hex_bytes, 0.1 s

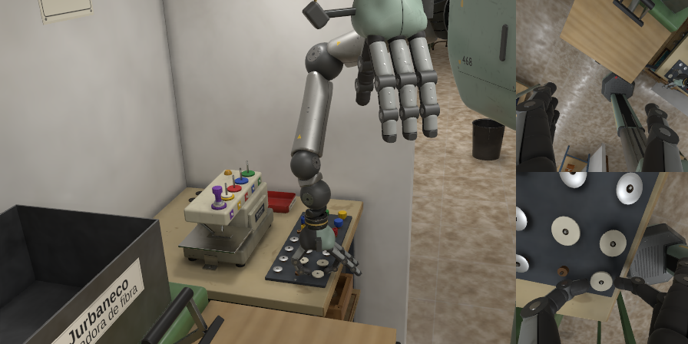R 106 794 1217, 0 100 0, 100 0 0, 32, tips 0 -26 129, 23 103 129, 0 23 131, -23 103 129. L 139 180 623, 0 100 0, -16 0 99, 126, tips 0 76 145, 23 -74 147, 0 -74 147, -23 -74 147. Base. Camera 803, -3 37 93, 100 7 0

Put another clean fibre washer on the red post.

800800800800800800CD48008008008008008008007E2800800800800800800800800800800000800800800800800800800800800800800800800800800
